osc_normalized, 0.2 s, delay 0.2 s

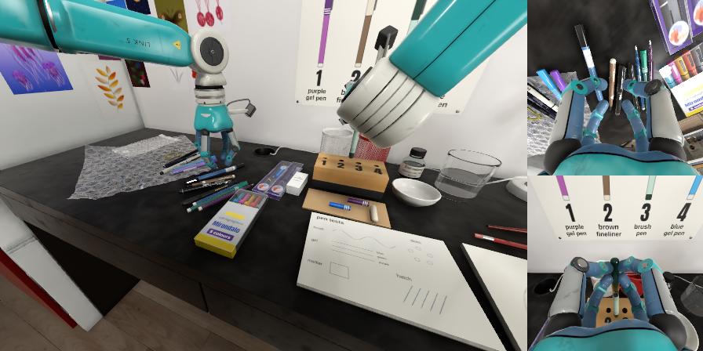R 598 -138 186, 96 -24 -15, -27 -66 -70, 12, tips 0 -12 118, 13 0 120, 0 13 120, -12 0 118. L 560 169 62, -1 0 -100, -17 -99 0, 33, tips 0 23 123, 24 0 123, 0 -23 123, -23 0 123. Camera 168 11 254, 86 11 -50, 12 -99 0

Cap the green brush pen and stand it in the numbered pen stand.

[0.000, 0.000, 0.000, 0.000, 0.000, 0.000, 1.00, 0.000, 0.000, 0.000, 0.000, 0.000, 0.000, 0.000, 0.000, 0.000, 0.000, 0.000, 0.000, 0.000, 0.000, 0.000, 0.000, 0.000, 0.000, 0.47, 0.000, 0.000, 0.000, 0.000, 0.000, 0.000, 0.000, 0.000, 0.000, 0.000, 0.000, 0.000]
